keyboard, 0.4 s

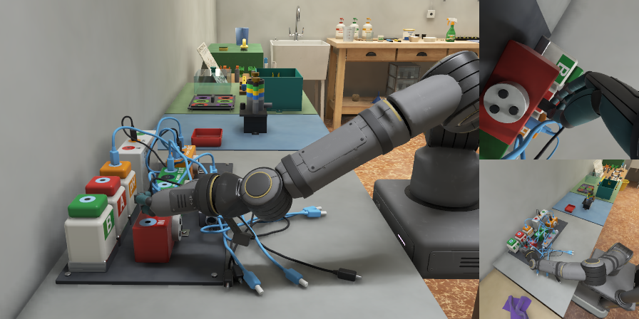R -144 316 698, -48 25 84, -87 -5 -49, 6, tips 13 31 104, 18 51 106, 4 48 105. Base. Camera 415, 0 33 94, 100 0 0

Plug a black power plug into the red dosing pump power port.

> r1 x6
